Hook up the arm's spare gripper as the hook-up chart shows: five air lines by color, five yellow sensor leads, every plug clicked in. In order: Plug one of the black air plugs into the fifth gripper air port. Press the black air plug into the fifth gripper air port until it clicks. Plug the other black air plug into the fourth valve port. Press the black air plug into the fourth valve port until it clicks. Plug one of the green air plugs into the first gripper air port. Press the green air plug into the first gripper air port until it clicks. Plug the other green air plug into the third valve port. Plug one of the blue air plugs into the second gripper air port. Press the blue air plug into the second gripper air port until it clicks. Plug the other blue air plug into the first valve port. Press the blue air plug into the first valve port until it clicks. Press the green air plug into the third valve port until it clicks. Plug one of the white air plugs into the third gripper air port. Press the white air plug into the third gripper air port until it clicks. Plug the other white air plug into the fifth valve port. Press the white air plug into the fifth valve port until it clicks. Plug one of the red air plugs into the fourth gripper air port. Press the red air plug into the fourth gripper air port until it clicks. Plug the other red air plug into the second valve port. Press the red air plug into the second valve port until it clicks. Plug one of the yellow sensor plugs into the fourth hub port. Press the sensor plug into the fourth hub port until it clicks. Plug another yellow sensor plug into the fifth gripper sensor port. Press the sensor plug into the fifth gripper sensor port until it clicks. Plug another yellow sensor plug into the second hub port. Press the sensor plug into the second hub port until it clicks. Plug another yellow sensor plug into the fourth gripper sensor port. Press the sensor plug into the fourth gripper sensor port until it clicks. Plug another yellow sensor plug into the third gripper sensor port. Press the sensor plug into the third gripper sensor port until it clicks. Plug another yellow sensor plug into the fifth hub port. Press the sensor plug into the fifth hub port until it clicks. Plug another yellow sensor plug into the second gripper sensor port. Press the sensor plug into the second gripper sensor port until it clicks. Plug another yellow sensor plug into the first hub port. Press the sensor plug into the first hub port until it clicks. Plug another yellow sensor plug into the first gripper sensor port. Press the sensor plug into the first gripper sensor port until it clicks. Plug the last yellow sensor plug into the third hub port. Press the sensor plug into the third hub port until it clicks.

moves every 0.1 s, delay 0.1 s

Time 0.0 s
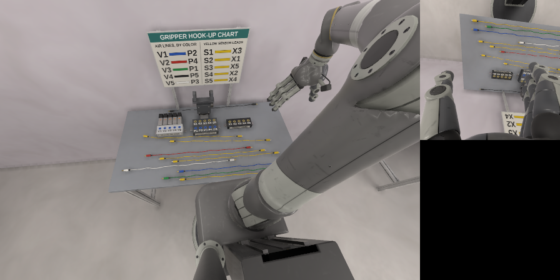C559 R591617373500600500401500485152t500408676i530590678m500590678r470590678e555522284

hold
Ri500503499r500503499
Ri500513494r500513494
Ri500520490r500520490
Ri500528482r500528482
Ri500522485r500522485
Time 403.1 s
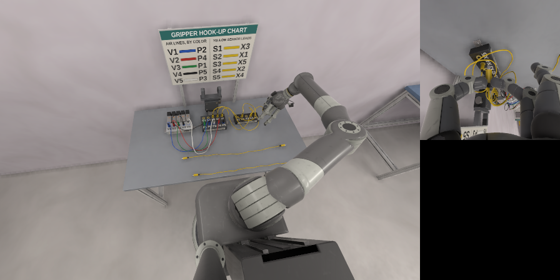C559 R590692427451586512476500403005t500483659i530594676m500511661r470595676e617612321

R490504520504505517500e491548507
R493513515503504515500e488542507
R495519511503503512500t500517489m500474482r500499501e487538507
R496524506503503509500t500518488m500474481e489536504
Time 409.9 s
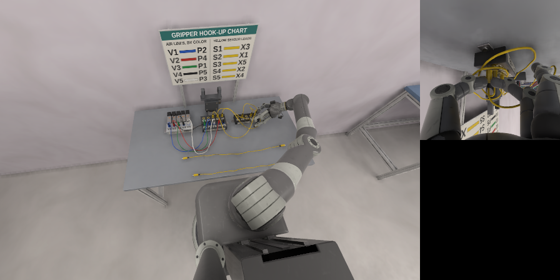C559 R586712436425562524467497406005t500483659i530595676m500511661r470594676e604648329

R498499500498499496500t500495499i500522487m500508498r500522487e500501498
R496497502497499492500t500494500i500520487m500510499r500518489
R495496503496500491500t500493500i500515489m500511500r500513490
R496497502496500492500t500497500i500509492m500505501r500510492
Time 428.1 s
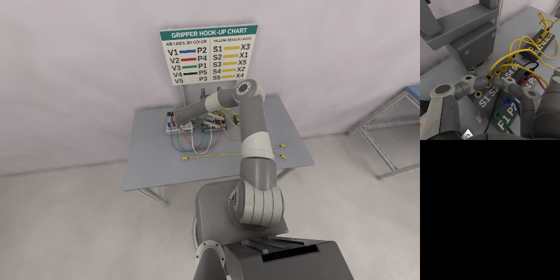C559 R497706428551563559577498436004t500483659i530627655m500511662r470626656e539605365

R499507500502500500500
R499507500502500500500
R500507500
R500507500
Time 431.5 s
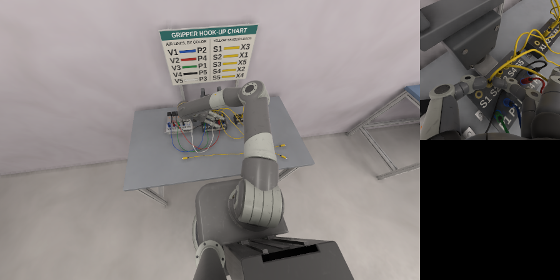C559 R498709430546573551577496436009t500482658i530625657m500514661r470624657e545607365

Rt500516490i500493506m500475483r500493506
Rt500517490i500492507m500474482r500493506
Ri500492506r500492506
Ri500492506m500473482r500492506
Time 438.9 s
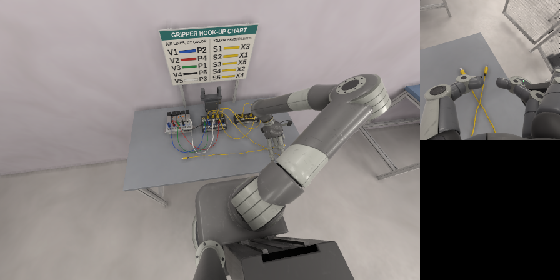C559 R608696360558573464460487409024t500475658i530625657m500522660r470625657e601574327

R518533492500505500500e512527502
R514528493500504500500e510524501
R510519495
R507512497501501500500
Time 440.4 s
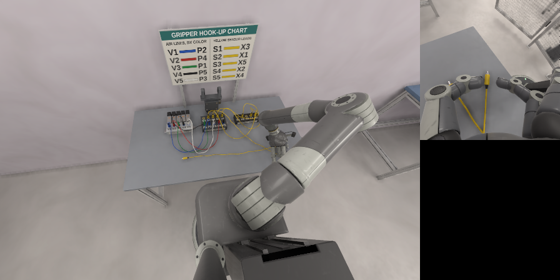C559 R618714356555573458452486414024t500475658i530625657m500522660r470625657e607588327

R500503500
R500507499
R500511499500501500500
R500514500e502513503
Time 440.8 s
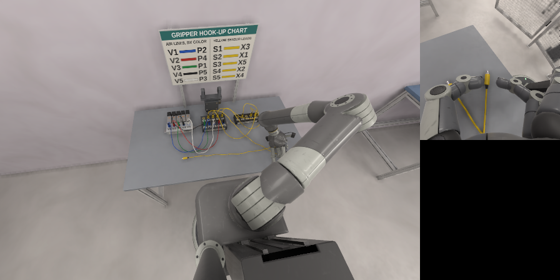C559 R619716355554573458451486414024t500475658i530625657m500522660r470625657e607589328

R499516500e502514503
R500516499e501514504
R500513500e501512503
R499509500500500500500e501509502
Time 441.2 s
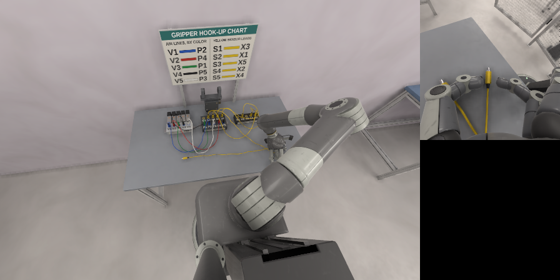C559 R619723355554572457451486414024t500475658i530625657m500522660r470625657e608595330

R500506499
R501503500
hold
hold
R499502499
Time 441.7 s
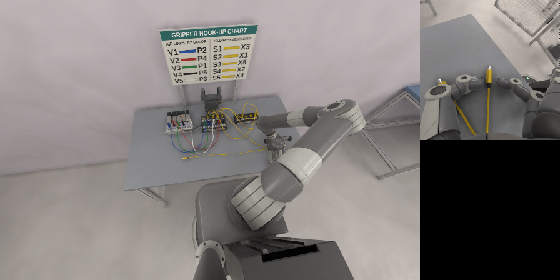C559 R619725356554572457451487414023t500476657i530625657m500522660r470625657e608597330

hold
Rt500502501m500495499
Rt500503501m500495500
Rm500495500
Rt500503500m500495500
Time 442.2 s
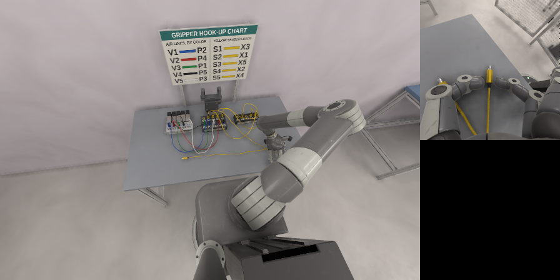C559 R619725356554572458451487414017t500478657i530625657m500518660r470625657e608597330

Rt500503501m500495500
Rt500503501m500495500
Rt500503501m500495500
Rt500504501m500495500
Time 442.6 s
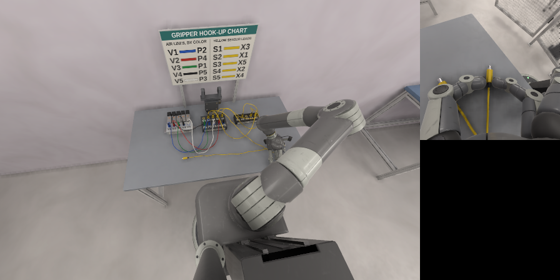C559 R618725356554572458451487414009t500481658i530625657m500513660r470625657e608597330

Rt500504500m500499500
Rt500502499i500498502m500495497r500498502
Ri500496504r500496504
Rt500502498i500495505m500493496r500495504
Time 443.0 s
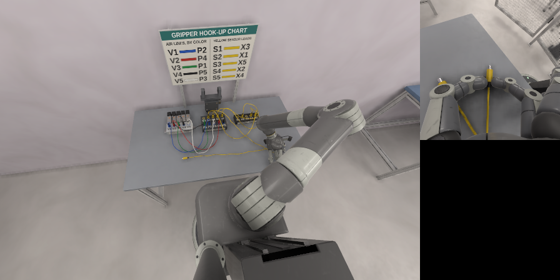C559 R618725356554572458451487414006t500483658i530624657m500512661r470624657e608597330

Rm500492496r500497502
R500502499t500504498i500498502r500498501
Ri500499501m500491496
R500499499t500505498i500499501r500501500
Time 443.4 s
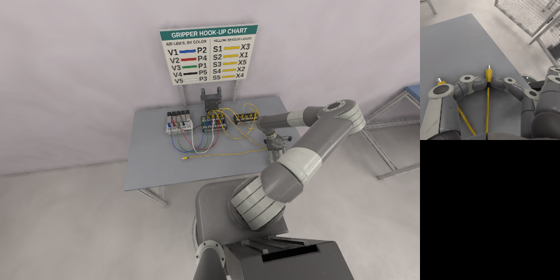C559 R618725356554572457451486414006t500482657i530620661m500511660r470619662e608597330

R500496500t500506498m500490495r500500501
R500490502501500500500
R497483503501500502500t500507497i500498501m500489494
R493476507502499506500t500508496i500497503m500488493r500498502e505480486
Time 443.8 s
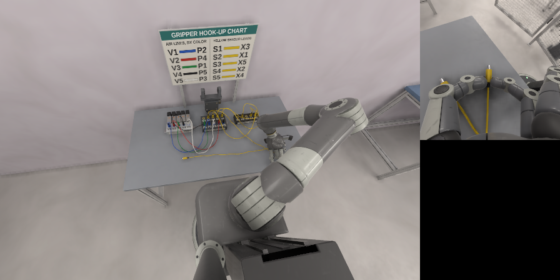C559 R618722356554573458451486414005t500482658i530619662m500511660r470618663e608595330

R489471512504499509500i500495504m500487493r500497503e507476480
R486467517505499513500t500509495i500492506m500486492r500496503e508475476
R482465520506499515500i500493505e510479473
R480467523507499516500t500510495i500498501m500485491
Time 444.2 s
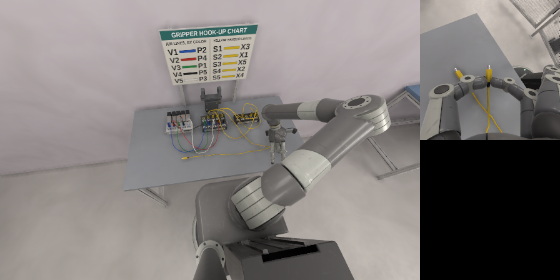C559 R612708362542583464455484412005t500482658i530612667m500511661r470613667e610585322

R479471525507499517500t500510494i500500499m500484490r500501499
R477477527507499518500t500511494i500499500
R475484530507499518500i500497502m500483489r500503498e510508488
R473491532507499518500i500495503m500482489e511517493
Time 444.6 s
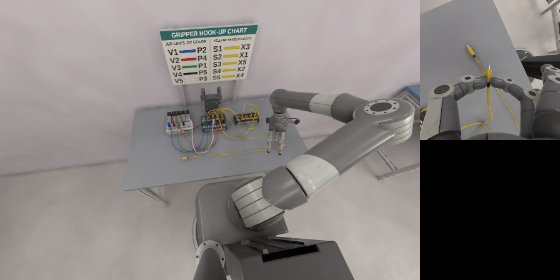C559 R602697374519595474461483409005t500482658i530610668m500511661r470610669e614579312

R471496533508499518500t500512493m500481488e510522498
R471498534508499518500e509525500
R471499534508499517500t500513492i500498501m500480487r500500499e507527504
R470499534508499517500e506529505
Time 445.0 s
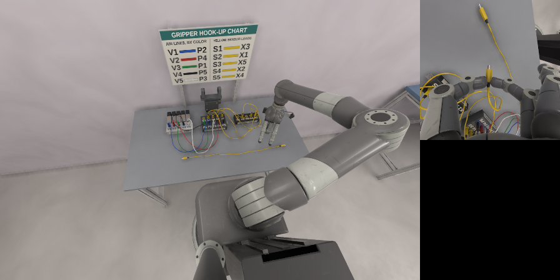C559 R590695387497599483467483407005t500482658i530605671m500511661r470613666e618587311

R470499534508498518500t500514492i500498501m500479486r500499501e505531506
R471499534508498518500t500514491i500497502m500478485e504535507
R471499534508499517500e502535508
R470500534508499517500t500515491i500497502m500477484r500502499e499535510
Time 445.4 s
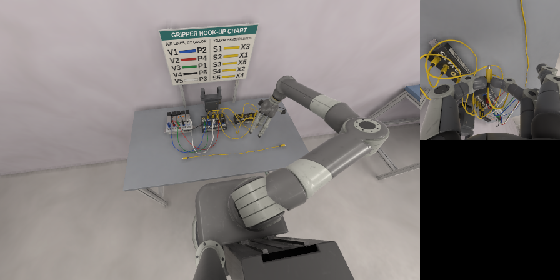C559 R575694404468595495474486404005t500483658i530603672m500511661r470610669e619601315

R469500534508499518500e496538513
R470501534508499518500t500516490i500497501m500475483
R471501533508499517500
R474505529507499516500t500517489i500497501m500474482r500498501
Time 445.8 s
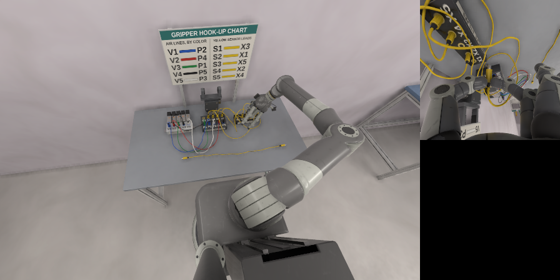C559 R561693420445583504479490403005t500483658i530600674m500511661r470611668e617616320

R478510524507500514500e489544510
R484518517506500512500i500498501m500473480r500497502e489548504
R491524510505500510500t500518488i500498501r500495503e490542500
R495526505504500508500
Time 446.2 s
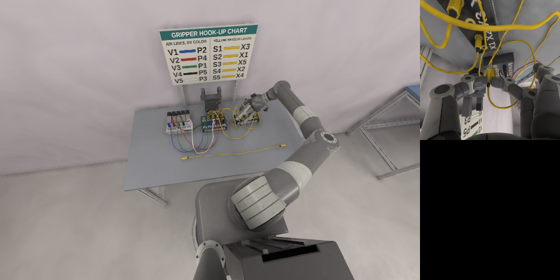C559 R552698429429570509482495402005t500483659i530597675m500511661r470608670e612634325

R498524501503500506500t500518489i500497501m500473481
R500518500r500496502
R501512500501500502500t500519488m500471479
Rr500496502
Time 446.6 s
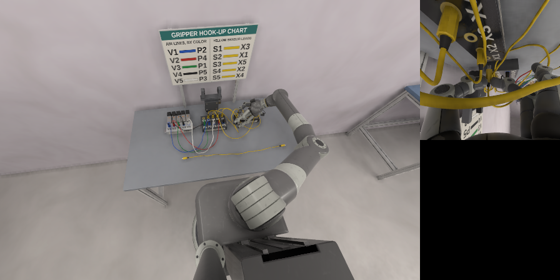C559 R551706430424564511483497401005t500483659i530595676m500511661r470604672e609644325

R500502499r500496502
hold
Rt500516490i500499501m500475483r500496502
Rt500513492i500495502m500480487r500494503
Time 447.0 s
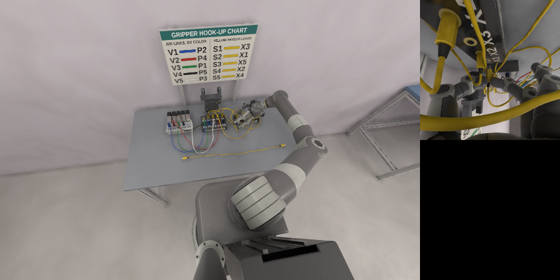C559 R551708430423563511483497401004t500483659i530594676m500511661r470599675e608646325

Rt500510494i500496502m500484490r500495502
R500501500501501501500i500499501r500497501
R500503499i500502499
R501505499502500502500
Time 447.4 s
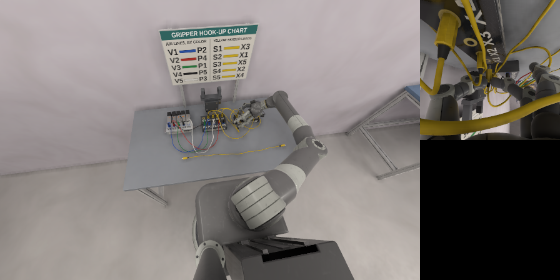C559 R551708430423562512483498402004t500483659i530592678m500511661r470594677e609646325

R501505500503500502500
R501504501502500502500t500511494i500502499m500483490
R502502503t500513493m500480488
R501501503t500515491m500478485
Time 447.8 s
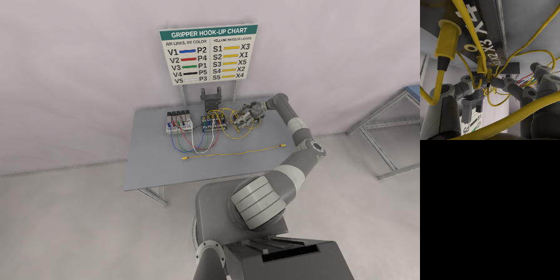C559 R552710430421560514483500401004t500483659i530593677m500511661r470594677e608649324

R501500502t500512493i500499501m500482489r500498500
Rt500510494i500499501m500484490r500499500
R500500501i500500501
Ri500501500r500501500
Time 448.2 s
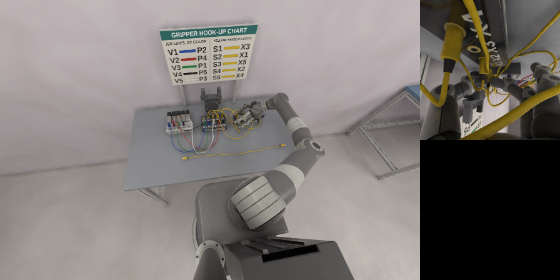C559 R552710431421560514483500401004t500483659i530593677m500511662r470593677e607649325

hold
hold
R500500500501500501500
R501502500
R501504500500500501500
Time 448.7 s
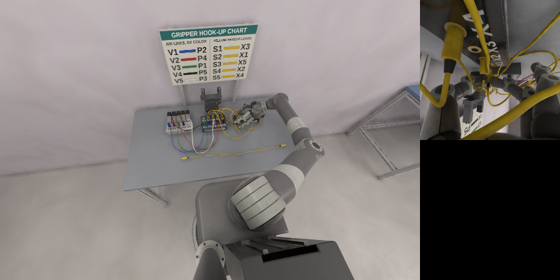C559 R552710431421560514483501402004t500483659i530594677m500511662r470594677e607649324

R500506500
R500506500500500501500t500511493m500483489
R500506500t500513492i500500499m500480487
Rt500515491m500478485
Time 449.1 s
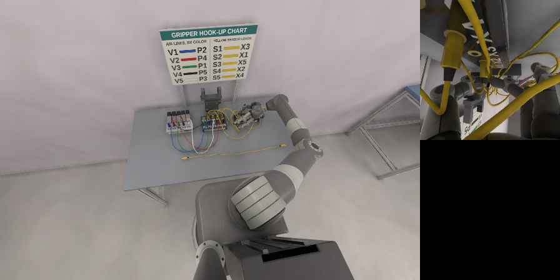C559 R552711431420559515483501402004t500483659i530594677m500511662r470594677e607651325

Rt500516490m500475483
Rt500518489m500473481
Rt500520487m500471478
Rt500519487i500501500m500471479r500501499
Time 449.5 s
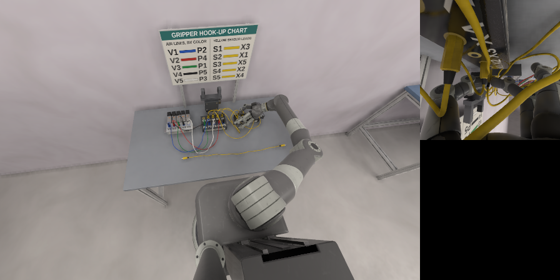C559 R553712432420558515483501402004t500483659i530594676m500511661r470594677e607651325

R499502499t500514491i500508496m500479485r500508496
R499500499t500503496i500517491m500496494r500519489
R498499500499499497500t500496498i500522487m500508498r500522487
R497499500498500495500t500495499i500518489m500510499
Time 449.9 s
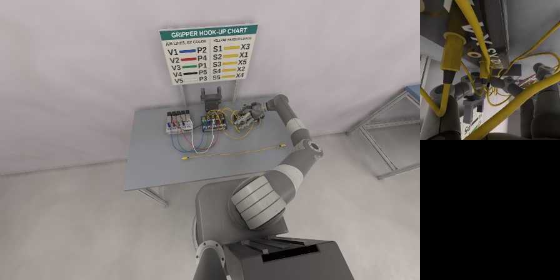C559 R552712431420558515483501402004t500483659i530601673m500511661r470602673e607651324

R495498501496500492500t500494500i500514490m500511500r500513490e499492506
R495497502495499489500i500509492m500506501r500510492
R495498502496499490500t500498500i500506495m500502500r500507494
R497499501497500493500m500499500
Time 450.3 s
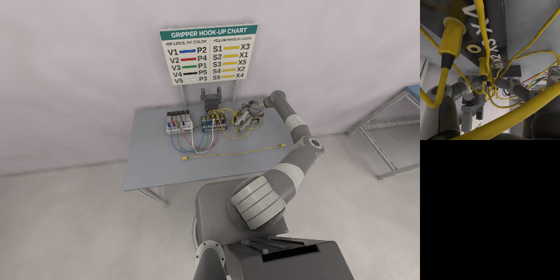C559 R551711432428568511483498401020t500478658i530621660m500521660r470621660e606646327

Rt500501500
R499499500500500499500t500501500
hold
R500500500
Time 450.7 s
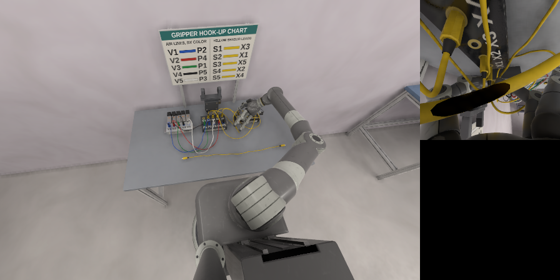C559 R550711432432573509483496401019t500477658i530625657m500520660r470624657e606643329

hold
hold
Rt500504500m500496500
R501500499
Rt500504500m500496500
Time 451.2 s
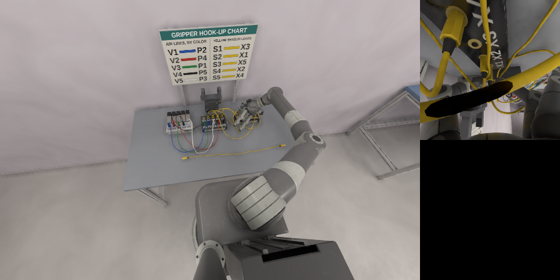C559 R550711432432573509483496401018t500478658i530625657m500519660r470625657e606643329

Rt500504500m500496500
Rm500496500
Rt500504500m500501500
R500501500t500504500m500501500
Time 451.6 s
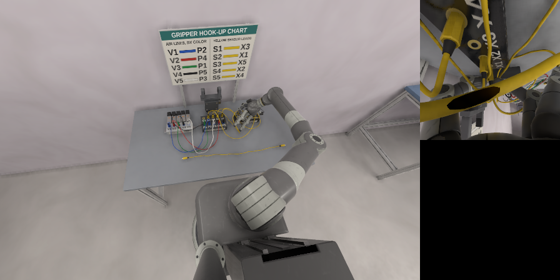C559 R550711432432573509483496401010t500482658i530625657m500516660r470625657e607643329

R500502500t500505500
R499505500t500505500
R499507500t500501499m500497499
R499509500t500506495i500497502m500488494r500495504
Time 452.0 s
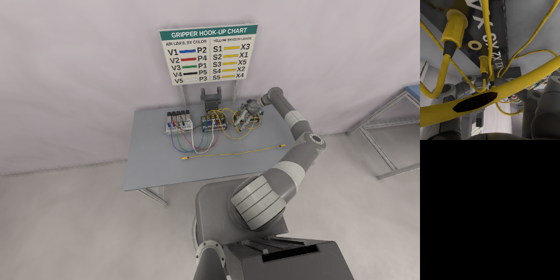C559 R550711432432573509483497401010t500485659i530625657m500518660r470625657e606643329

R500511500t500511492i500494505m500478488r500493506
R500509500t500517489i500492506m500472482r500493506
Rt500516490i500492506m500474484r500492506
R499503498i500492506r500492506
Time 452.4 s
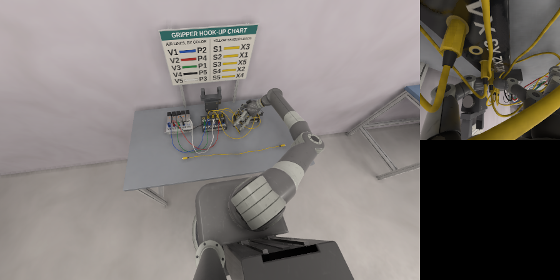C559 R550713432432573509483497401007t500485657i530620661m500516658r470619661e606644330

R499500498i500492505r500492506
R500497499i500492505r500492505
R500496499i500492505r500492505
Rt500516490i500492505m500474484r500492505
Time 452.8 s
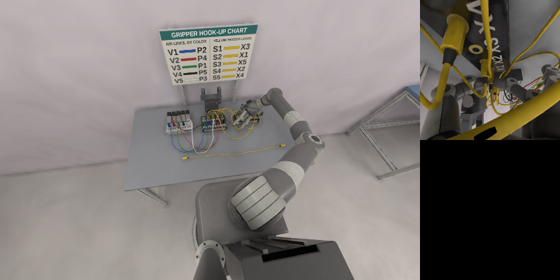C559 R550713432432573509483497401007t500485657i530610668m500515659r470610668e606643329

Ri500492505r500492505
R500498498t500517490i500492504r500492504
Ri500492504m500474483r500494503
Rm500473482r500495502
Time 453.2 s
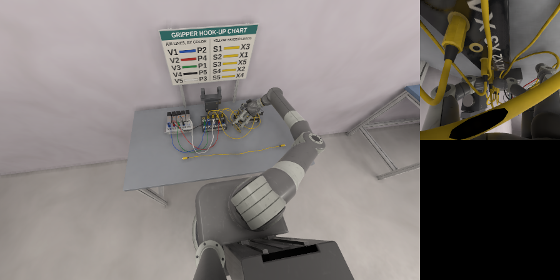C559 R550712432432573509483497401007t500485657i530602673m500515660r470602673e606643329

Rr500496502
Rm500474482r500497501
R499500498t500512493i500507497m500480487r500506497
Rt500501498i500519489m500494495r500519489
